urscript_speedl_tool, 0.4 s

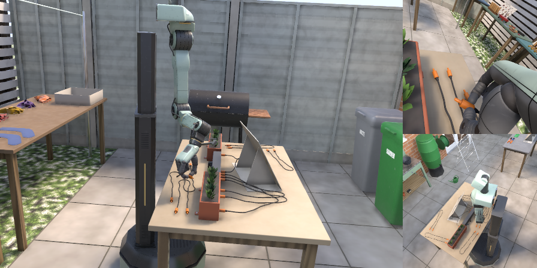R -31 699 1515, 7 99 -9, -73 -1 -68, 1, tips 22 41 128, 24 68 131, 8 54 76, -14 52 68. Base. Camera 803, 1 30 96, 100 -5 0

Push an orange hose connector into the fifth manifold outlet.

speedl(in_tool([-0.021, -0.179, -0.131, 0.18, 0.04, -1.30]), a=5)
rq_move(255)
set_thumb([0.000, 0.000, 0.000])
set_index([0.000, 0.000, 0.000])
set_middle([0.000, 0.000, 0.000])
set_ring([0.000, 0.000, 0.000])
set_base([0.000, 0.000, 0.000])
